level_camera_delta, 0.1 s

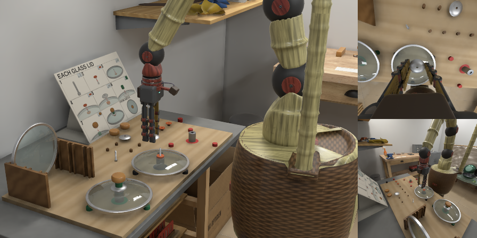R -86 642 1499, -1 100 1, 34 -1 94, 45. Base. Camera 772, 0 37 93, 100 -1 0

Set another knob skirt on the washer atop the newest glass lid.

R522506477498512499496 B500500500
